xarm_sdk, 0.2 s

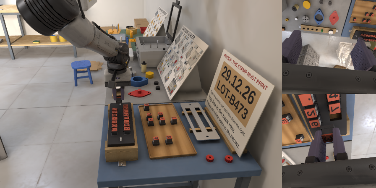R 211 -359 119, 0 0 -100, -100 -6 0, 17. L 444 -63 483, 0 0 -100, 0 -100 0, 94. Base. Camera 274 -1141 546, 3 88 -48, 100 -3 0
right.set_servo_cartesian([211.3, -359.3, 119.4, -179.9, -0.2, -86.4])
right.set_gripper_position(154)
left.set_servo_cartesian([443.8, -63.0, 482.6, 179.9, 0.1, 0.0])
left.set_gripper_position(850)
base.move(0.0, 0.0, 0.0)

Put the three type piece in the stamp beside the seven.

right.set_servo_cartesian([195.0, -368.8, 107.4, -179.9, -0.2, -86.7])
right.set_gripper_position(0)
left.set_servo_cartesian([444.2, -62.6, 482.8, 180.0, 0.0, 0.0])
base.move(-0.1, 0.0, 0.0)
